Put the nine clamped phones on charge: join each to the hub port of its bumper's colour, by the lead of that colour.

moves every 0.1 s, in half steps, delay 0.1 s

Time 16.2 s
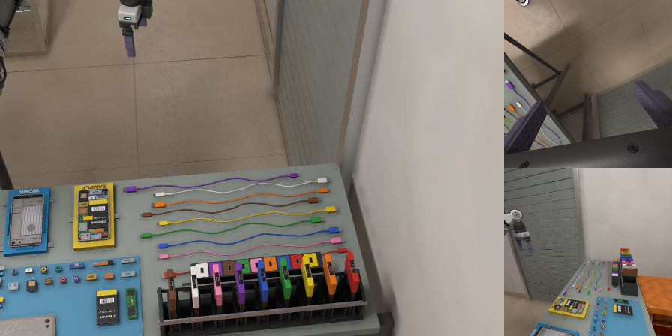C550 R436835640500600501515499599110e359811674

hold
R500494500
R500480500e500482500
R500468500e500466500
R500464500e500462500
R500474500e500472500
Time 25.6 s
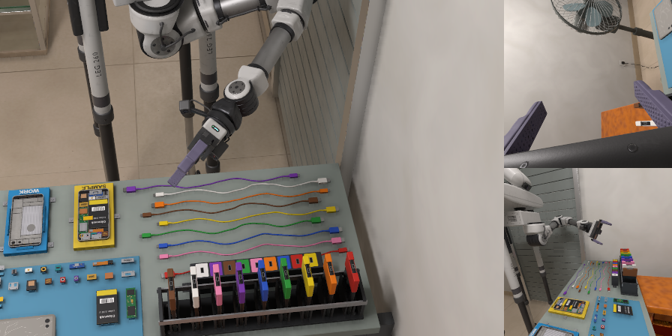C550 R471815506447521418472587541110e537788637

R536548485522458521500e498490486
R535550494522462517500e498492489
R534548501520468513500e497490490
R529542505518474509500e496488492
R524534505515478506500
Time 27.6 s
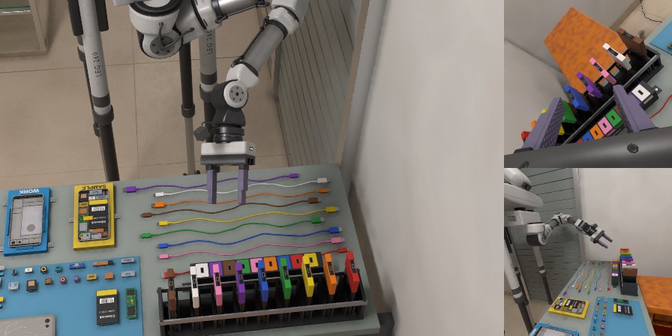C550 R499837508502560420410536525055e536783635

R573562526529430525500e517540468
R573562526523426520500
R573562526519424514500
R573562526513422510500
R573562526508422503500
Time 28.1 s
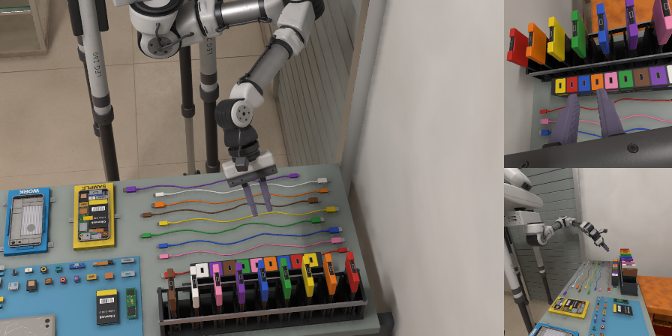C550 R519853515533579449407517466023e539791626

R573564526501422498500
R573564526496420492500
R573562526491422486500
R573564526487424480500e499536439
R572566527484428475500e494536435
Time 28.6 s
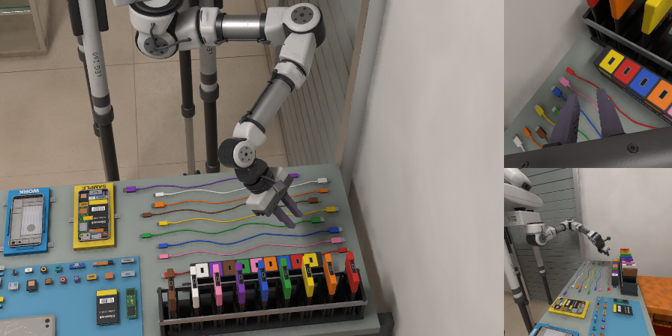C550 R539870522564575482455517412023e540799612

R571564526480432470500e493550440
R563564523479442469500
R552562517480454470500
R534558511484472478500
R516552505491488488500
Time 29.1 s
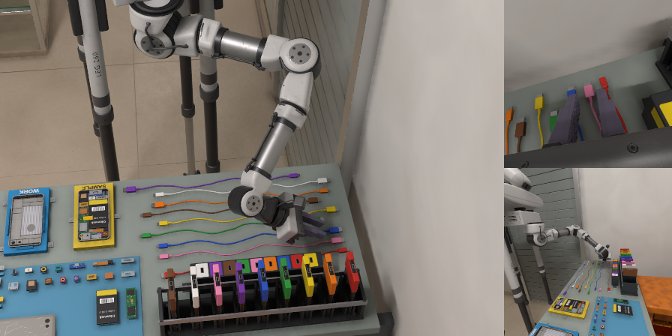C550 R556887528583555510510503401023e538813598

R506534502498496496500
hold
R500502500
hold
hold
R512504501
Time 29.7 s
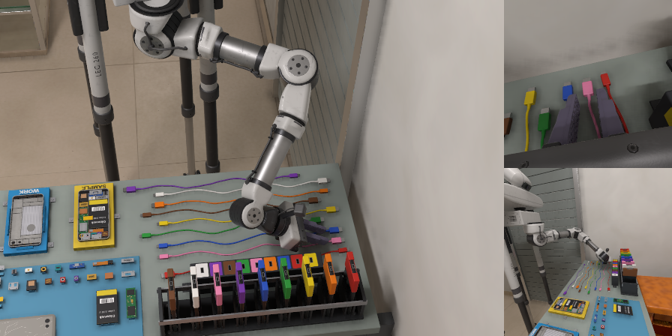C550 R557893528584553512513500401023e537820595

R529510505500502500500
R538520509
R537526508498502499500
R525528504
R512526501499502502500
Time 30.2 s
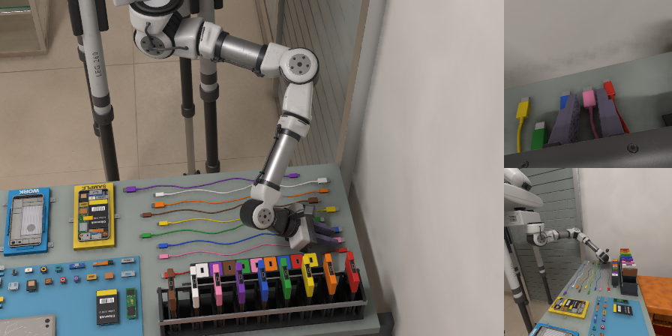C550 R564897530584553511512500401023e538821598

R502518501
R502514501502502501477
R502514501502500501500
hold
hold
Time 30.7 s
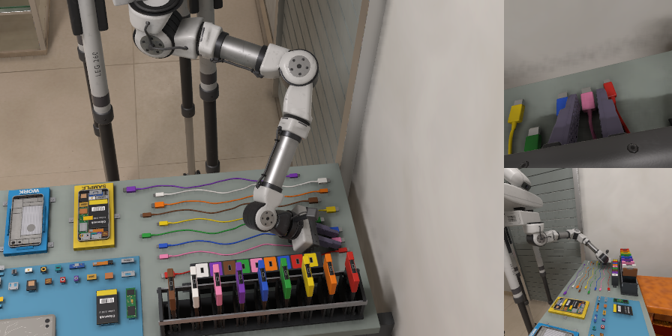C550 R566899530585552510511500401023e538822598

hold
hold
hold
hold
R502484501
R502448501e506458515
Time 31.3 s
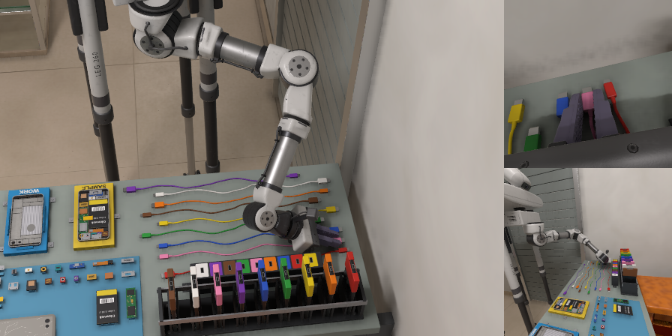C550 R566899530585552510512500401015e538822598

R503406500
R498386499499500502500
R489382494497500510500
R476390485496502522500e499432527
R457418475492502537500e499454522
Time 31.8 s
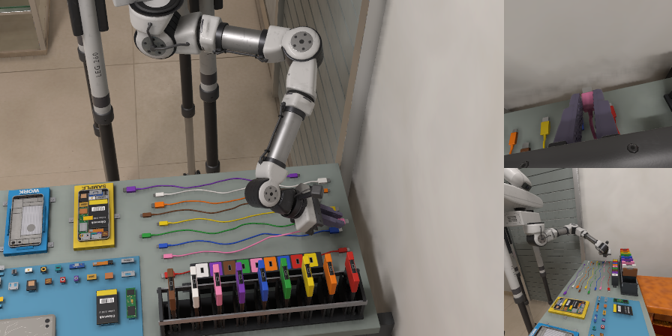C550 R565875529582556509511499401015e540808604

R438450466489504552500e501486518
R432474461488504559500e505512516
R433484459487504560500e506524509
R435488461487504560500e505532504
R432492461487504560500e504540501
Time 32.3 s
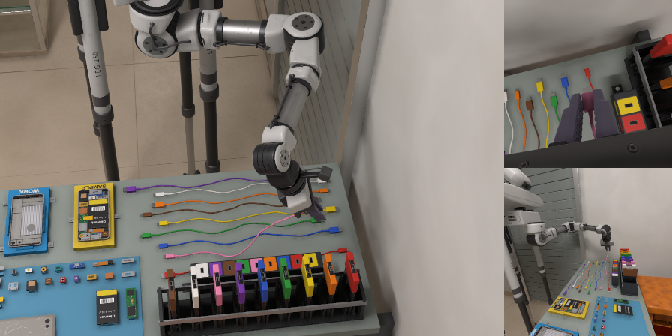C550 R549862520548588500509495401015e540804609

R432494461485504559500e504550495
R435496461485504559500e503554492
R436500462484506561500e499558494
R436502462484506561500
R436506462485504559500
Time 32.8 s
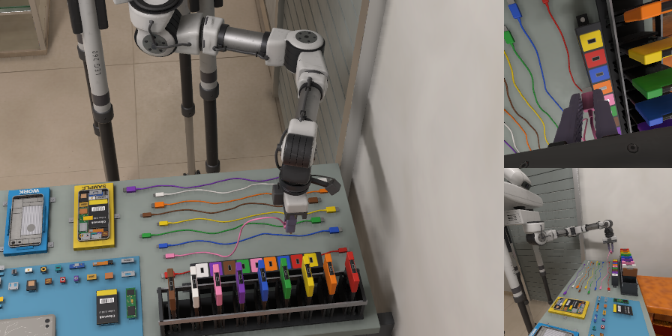C550 R530861510493599487509488401015e541817607

R439518464486504555500
R455542473489502542500e487574490
R470564483494502528500e488562496
R484566491496502515500e490546500
R495554496
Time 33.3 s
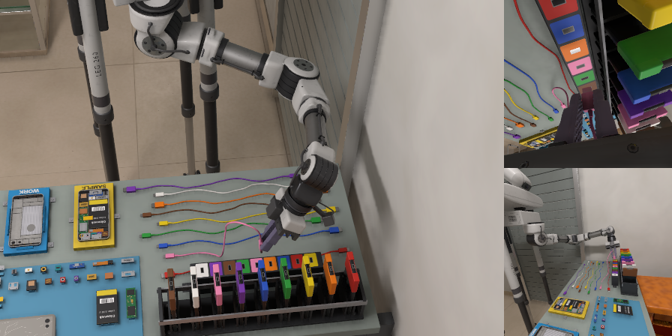C550 R516869502451584479513483402015e538836604

R500530500
R502512501
hold
hold
hold
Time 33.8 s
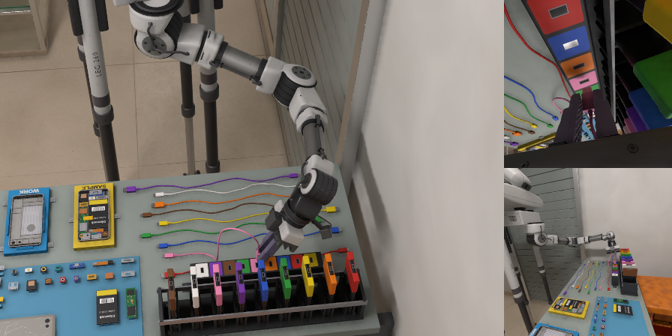C550 R516877502449583478513482402015e537841604

hold
hold
hold
hold
hold
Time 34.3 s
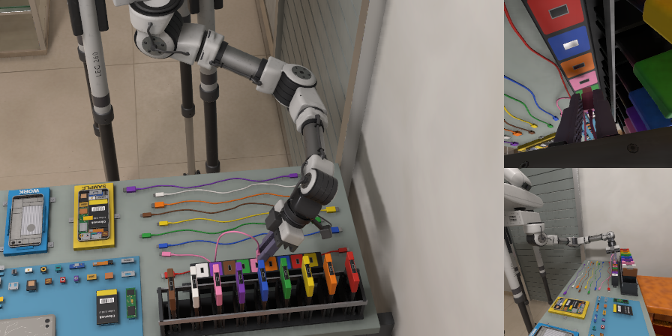C550 R516877502449583478513482402015e537841604

hold
hold
hold
hold
hold
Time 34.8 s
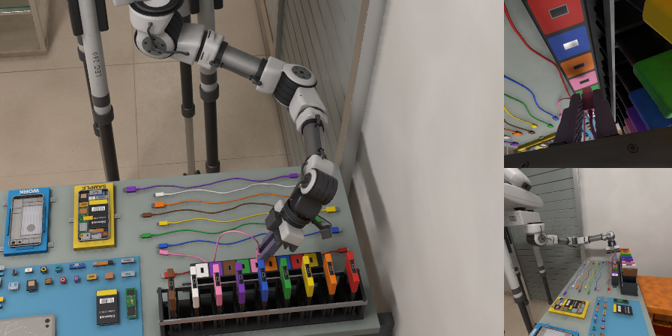C550 R516877502449583478513482402015e537841604

hold
hold
hold
hold
hold
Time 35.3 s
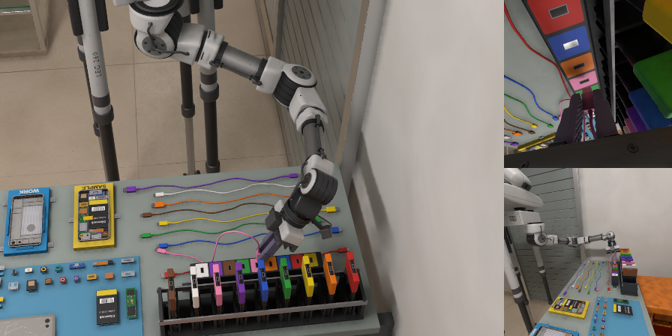C550 R516877502449583478513482402015e537841604

hold
hold
hold
hold
hold
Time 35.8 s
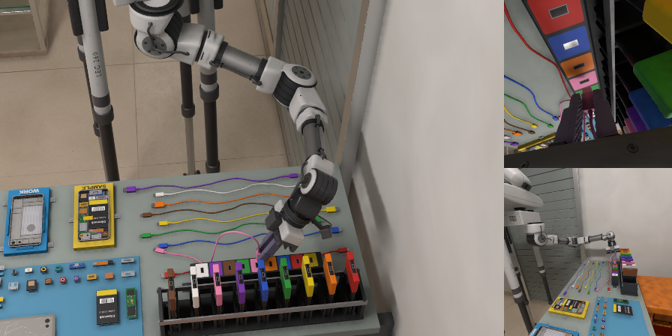C550 R516877502449583478513482402015e537841604

hold
hold
hold
hold
hold
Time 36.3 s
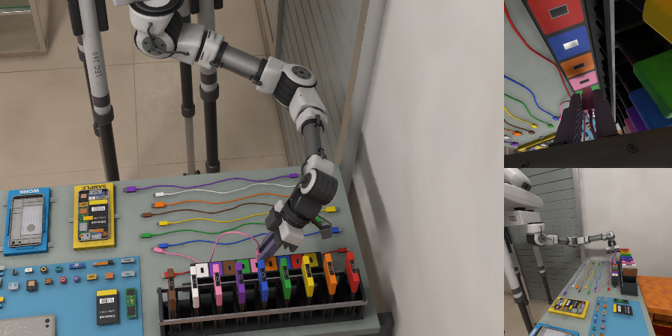C550 R516877502449583478513482402015e537841604

hold
hold
hold
R497508500
R494516501
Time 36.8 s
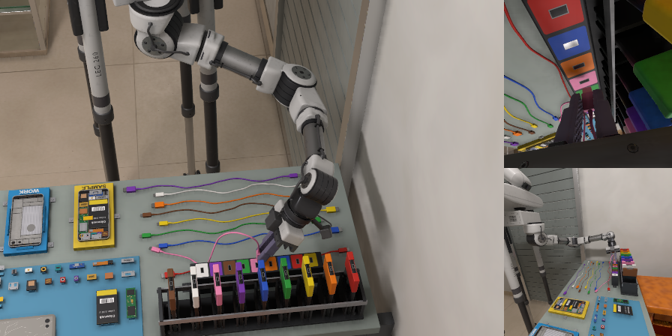C550 R516877502449583478513482402015e537841604

R497516500
R500510500
R500508500
R500510500
R500510500
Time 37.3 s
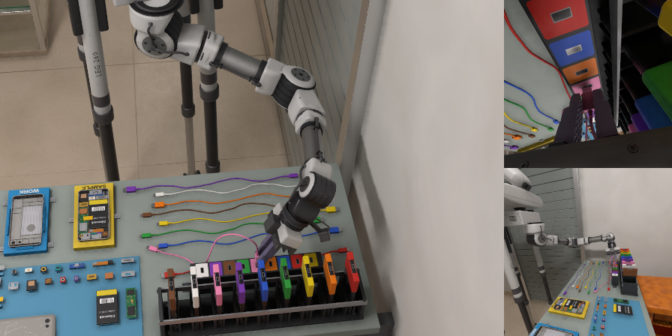C550 R515880502449583478513482402015e536842604

R500514500
R500516500
R500518500
hold
hold
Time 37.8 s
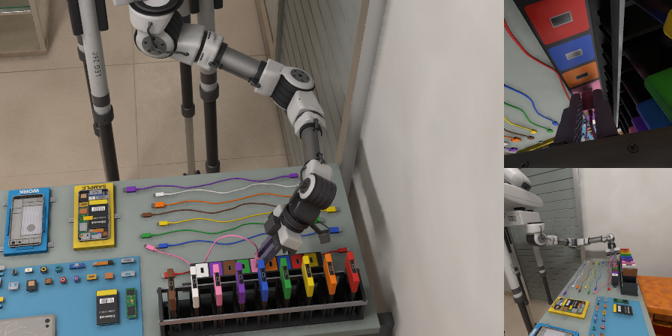C550 R516881502449583477513481403015e536844604

hold
hold
hold
hold
hold
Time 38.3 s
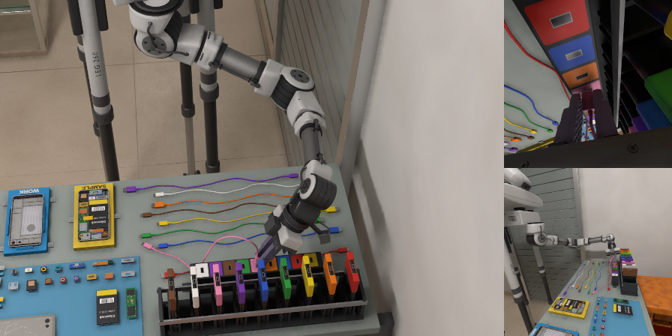C550 R516881502448583477513481403015e536844604

R499508502
R499504502502500497510
R499502502501500498508
hold
hold
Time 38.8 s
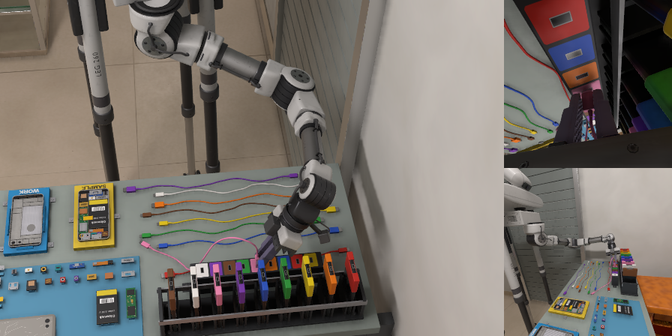C550 R515881502449583477513481403015e536844605

R500500500502500497500
R498498499504498485500e507476500
R498496499505494471500
R497496500507494465500
R498498499509494464500
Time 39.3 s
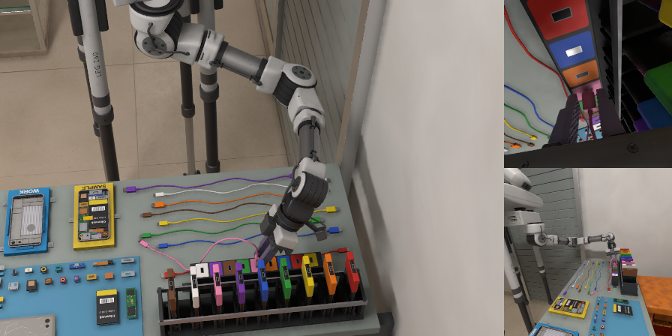C550 R515881502459589478513482402023e537840605

R498498499513494467500
R498498499516496469500e499450464
R500498497519496472500
R500498497518498476500
R498498496519500482500
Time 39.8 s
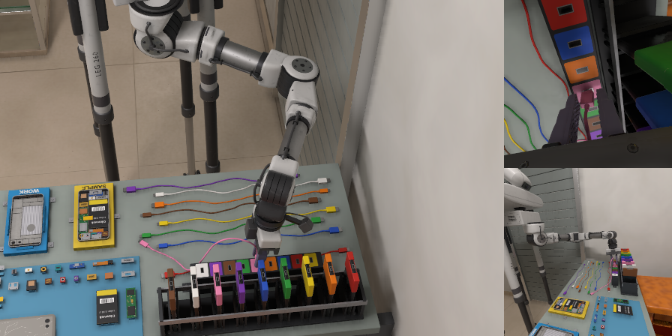C550 R515880501489599489513490401023e537827597

R498500499518500486500
R498500499
hold
R502500501500500500500
R500500500500500500477
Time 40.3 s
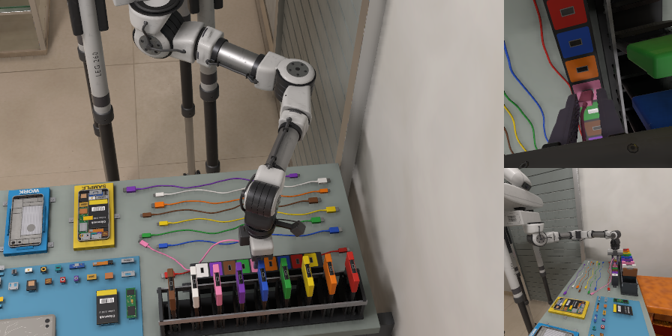C550 R515880501500600500513500401023e535823589

hold
hold
hold
hold
hold
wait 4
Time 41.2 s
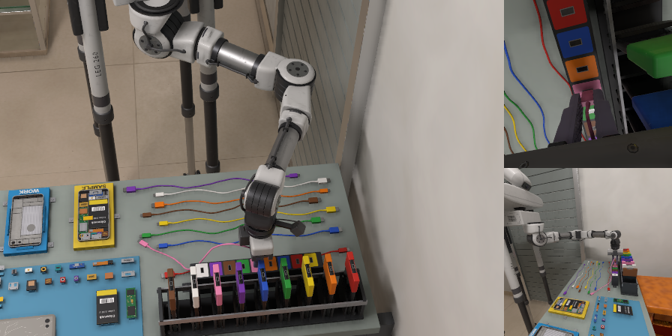C550 R514880501500600500513500401015e535823589

R500502500
R500506500
R500512500
R500518500
R500524500
R500530500
R500528500
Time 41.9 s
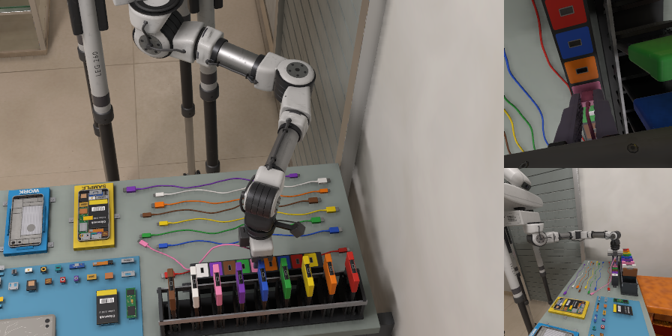C550 R515881501500600499513499401015e535824589

hold
R500522500
R500512500e500496497
R500504500
R500500500
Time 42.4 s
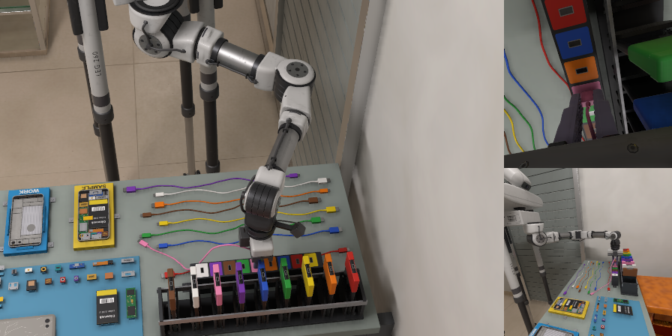C550 R515881500500600500513500401015e535823589

hold
R500498500
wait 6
R500496500501500498510
R500496500501500498508
R500496500500500500500
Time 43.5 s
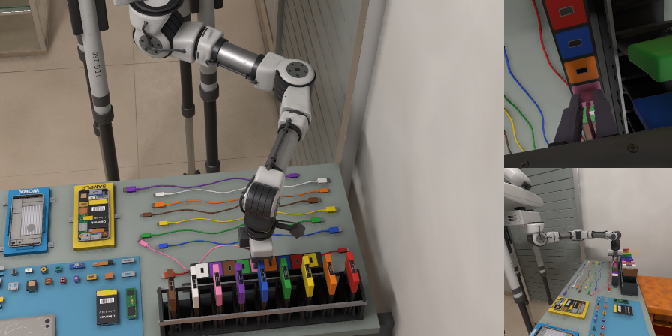C550 R515881500500600500513500401015e535823589

hold
hold
hold
R504488501
R512462504
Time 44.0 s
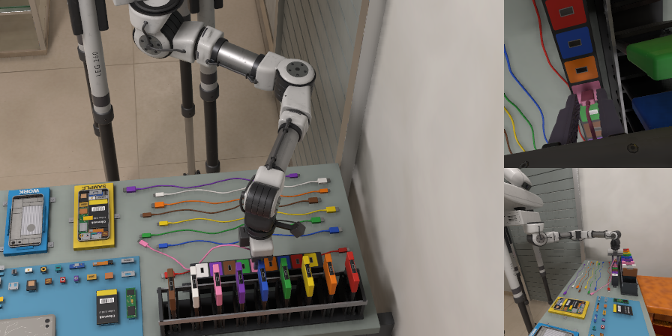C550 R515880500500600500513500401023e535823589

R518436506502496501500
R517416508503490502500e505458504
R496426512507470508496
R458462519515442514500
R430498523521424516500e496506489
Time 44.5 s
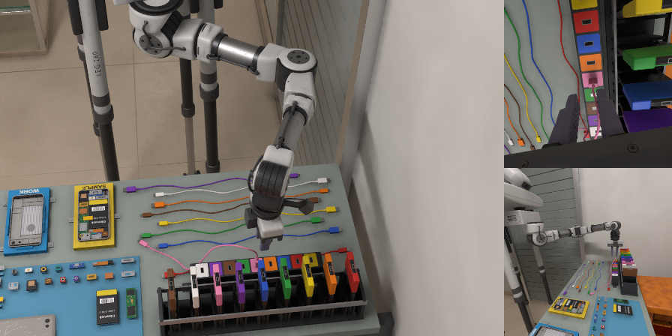C550 R516863503495600503530504405023e535815590

R419518524525420517500e496512489
R418524526529420515500e496518492
R416526524532422511500e494522488
R418526523534422508500e494522491
R418528523537424508500e494522491
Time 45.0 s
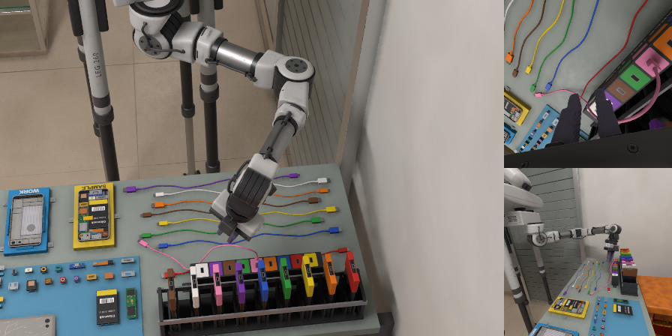C550 R494868510476596517584529454019e534819587

R418530523541426506500e492520487
R418530523545428504500
R418528523546428502500
R419530524548430499500
R419530524552434497500e489518484
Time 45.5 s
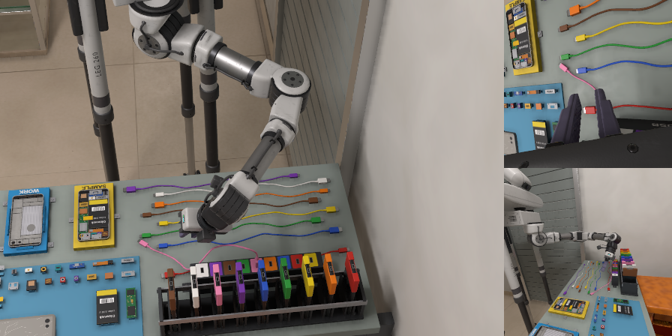C550 R471876516457585529589534531019e532825583

R419532524554438495500e487514480
R427534520549444495500e488518483
R437536517544454495500e488524486
R455540513534466495500e490522490
R478544506518482499500
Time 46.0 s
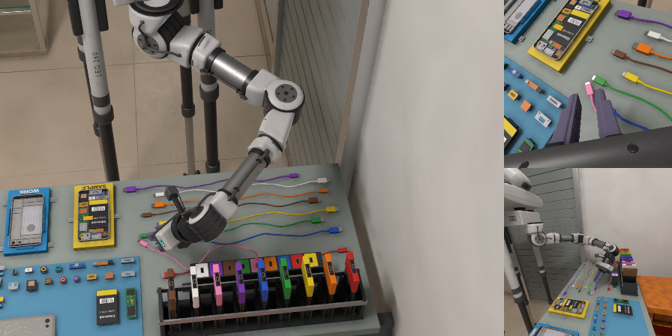C550 R452886522443572539560505580019e528830579

R493534502507494500500
R497518500
hold
hold
hold
R495506504
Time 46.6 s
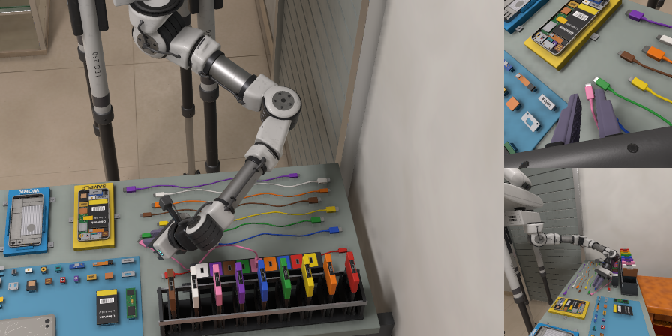C550 R450892523441570540556500583019e527834578

R486514509502498504500
R479520512504496505500
R479524512504496505500
R484526508502498504500
R489526504
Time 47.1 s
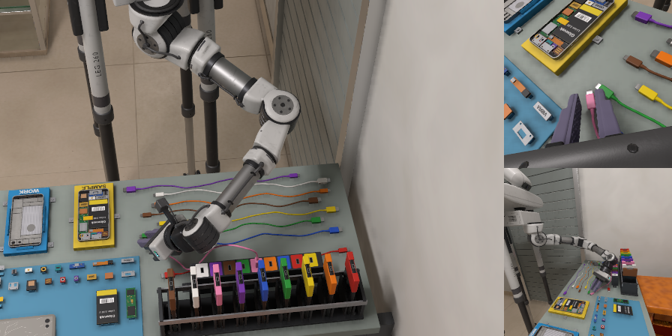C550 R445897525438567540554500584019e526838579

R494522501
R497516500
hold
hold
R500504500500500500481
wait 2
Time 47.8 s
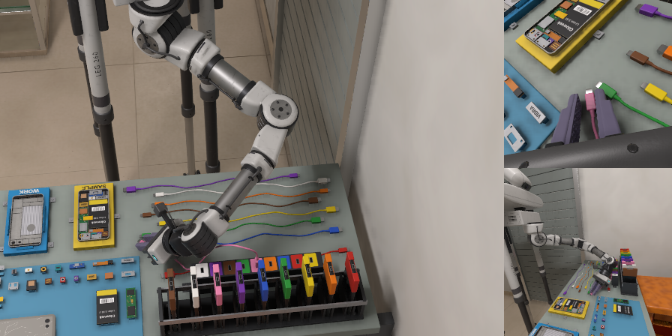C550 R444901526438567540554500584019e525842579

hold
hold
hold
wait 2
R502476497500498497500e507478500
R509448494499498492500e511456496
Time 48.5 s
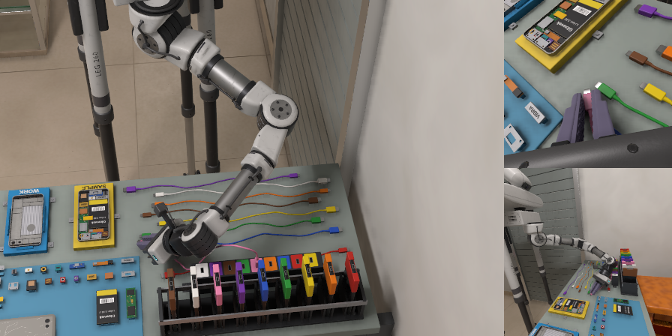C550 R444901526438567540554499584011e525842579

R526432482497494478500e515426494
R545428471495490464500e509402484
R556428459493486452500
R559432455493484447500
R562436451493482447500
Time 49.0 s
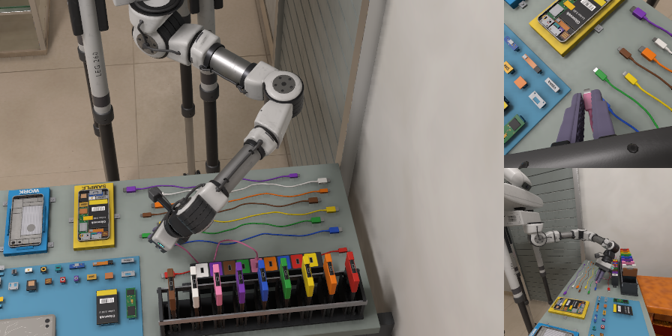C550 R455882518458585531544489589011e528820576

R563438447490482447500
R561440443490482447500e459398471
R560442440490480447500
R559446439488480446500
R557448438488482446500e451458465
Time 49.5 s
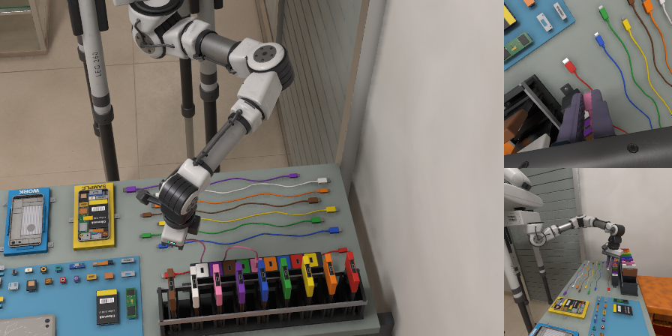C550 R471864503500598518519482597011e519793569

R557452435488482446500e447472460
R555456434487482445500
R552460434488484443500
R548468436488486446500
R543486443487488450500
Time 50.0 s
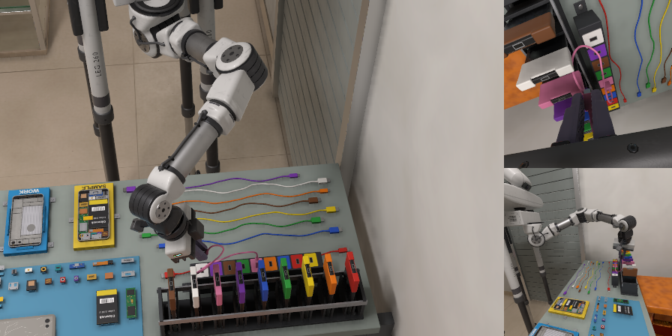C550 R485851485546588510494491599011e503783558

R535506454489490459500
R521528473495496476500e468520473
R509542492499500492500e488520483
R503530500
R499514502500500500500
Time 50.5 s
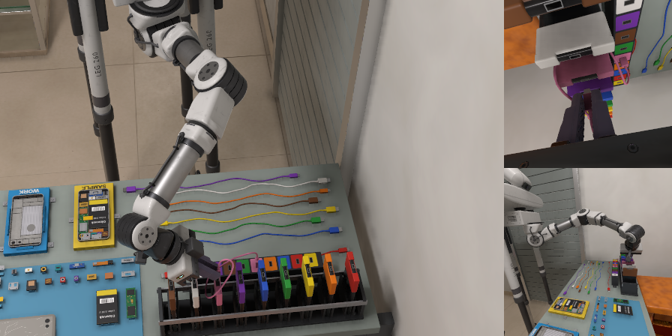C550 R492855476566575508487500599011e492787550

hold
hold
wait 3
R502502501
hold
hold
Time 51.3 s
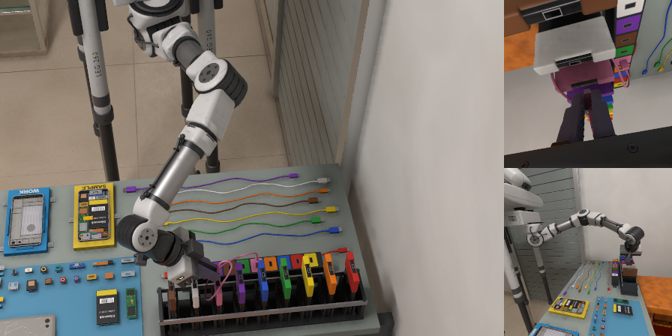C550 R492856477566575508487500599011e492788549

hold
R498492499
R497484498
hold
R498500499
hold
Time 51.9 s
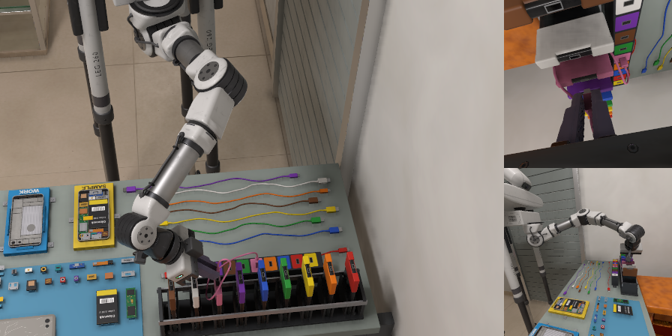C550 R491854477566575508487500599011e492787550

hold
hold
R500506500
R501512498
R501512498
R500508500
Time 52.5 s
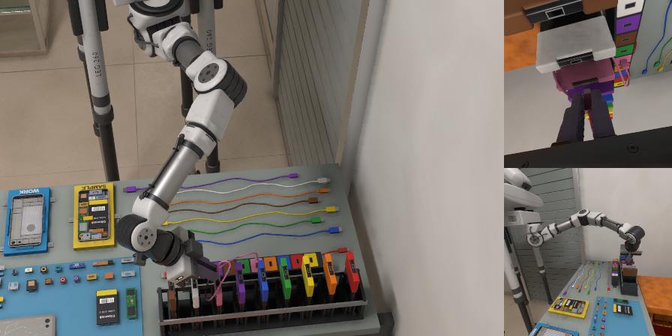C550 R491856476566575508487500599011e492788549

R499508502
R500508500
R500510500
R500512500502500501500
R500520500
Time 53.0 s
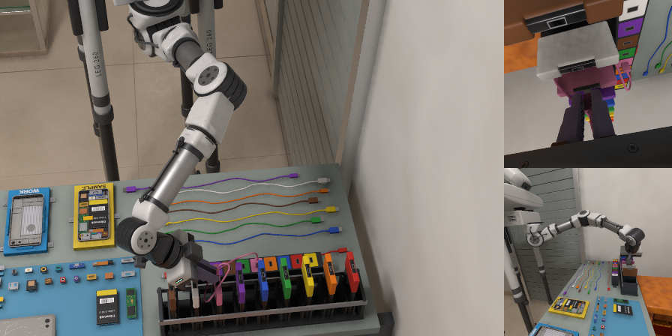C550 R491857476566575508487500599011e492789549

R500526500
hold
hold
R500524500
R500528500
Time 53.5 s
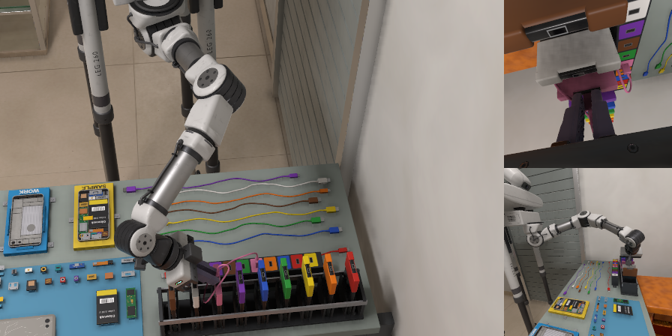C550 R491859476567574508487500599011e491790548

R500530500
R500528500
R500518500e503498502
R501508498
R501502498
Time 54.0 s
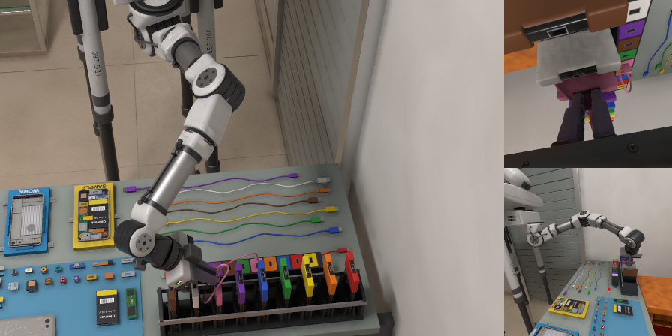C550 R491859476567574508487500599011e491790548

R501498498
hold
hold
R500498500498502499510
R500498500498502499508
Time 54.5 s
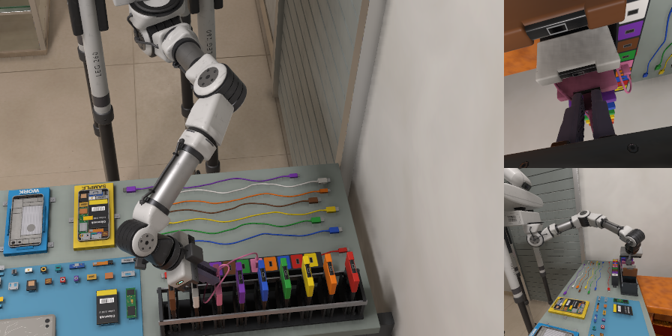C550 R491859476566575509487499599011e492790549

R500498500500500500500
hold
R500500500
hold
R496488499
